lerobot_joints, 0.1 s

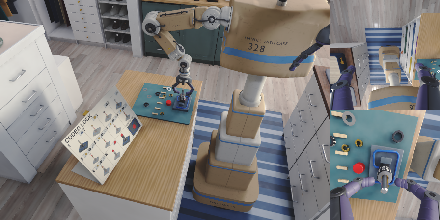R joints 16 85 -111 131 6 -46 -7, 12 -399 100, 0 0 -100, -8 100 0, 37, tips 0 -27 130, 0 26 131. L joints 155 -14 -146 65 -43 85 -97, 396 82 616, 1 0 -100, 0 -100 0, 126, tips 0 75 146, 0 -74 147. Torso joints 737. Base. Camera 1119 -258 1062, -69 -16 -70, -22 98 -1
{"right_j1.pos": 16.2, "right_j2.pos": 85.0, "right_j3.pos": -110.8, "right_j4.pos": 130.9, "right_j5.pos": 6.3, "right_j6.pos": -45.6, "right_j7.pos": -7.3, "right_grip.pos": 29, "right_thumb_x.pos": 0.0, "right_thumb_y.pos": -27.4, "right_thumb_z.pos": 130.4, "right_index_x.pos": 0.0, "right_index_y.pos": 26.2, "right_index_z.pos": 130.7, "left_j1.pos": 155.1, "left_j2.pos": -13.9, "left_j3.pos": -146.1, "left_j4.pos": 64.9, "left_j5.pos": -43.0, "left_j6.pos": 84.9, "left_j7.pos": -96.8, "left_grip.pos": 100, "left_thumb_x.pos": 0.0, "left_thumb_y.pos": 74.5, "left_thumb_z.pos": 146.0, "left_index_x.pos": 0.0, "left_index_y.pos": -74.1, "left_index_z.pos": 146.5, "t1.pos": 736.6, "forward.pos": 0.0, "left.pos": 0.0, "turn_left.pos": 0.0}

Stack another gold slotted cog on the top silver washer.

{"right_j1.pos": 18.0, "right_j2.pos": 90.6, "right_j3.pos": -108.8, "right_j4.pos": 135.6, "right_j5.pos": 0.9, "right_j6.pos": -45.1, "right_j7.pos": -2.9, "right_grip.pos": 32, "right_thumb_x.pos": 0.0, "right_thumb_y.pos": -28.4, "right_thumb_z.pos": 130.5, "right_index_x.pos": 0.0, "right_index_y.pos": 28.2, "right_index_z.pos": 130.6, "left_j1.pos": 155.1, "left_j2.pos": -13.9, "left_j3.pos": -146.1, "left_j4.pos": 64.9, "left_j5.pos": -43.0, "left_j6.pos": 84.9, "left_j7.pos": -96.8, "left_grip.pos": 100, "left_thumb_x.pos": 0.0, "left_thumb_y.pos": 74.5, "left_thumb_z.pos": 146.0, "left_index_x.pos": 0.0, "left_index_y.pos": -74.1, "left_index_z.pos": 146.5, "t1.pos": 736.7, "forward.pos": 0.0, "left.pos": 0.0, "turn_left.pos": 0.0}
